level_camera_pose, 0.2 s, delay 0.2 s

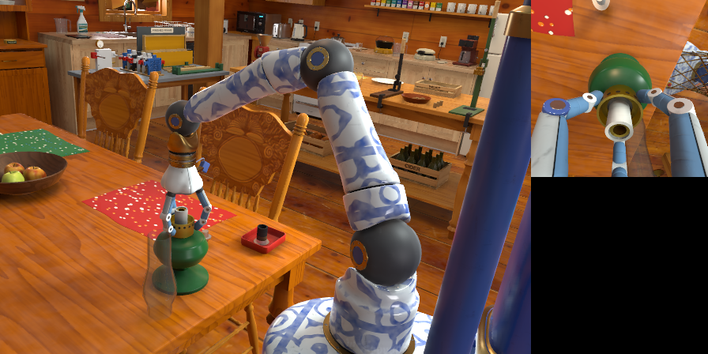R -155 505 946, -1 100 0, 56 0 -83, 53, tips 0 -34 146, 31 17 146, -29 17 146. Base. Camera 654, 3 37 93, 100 -8 0
R461626486499600500556500417053t500500500i500500500m500500500 B500500500

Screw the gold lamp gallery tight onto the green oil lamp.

R461626486499600500471500404038t500514496i480490493m519490493
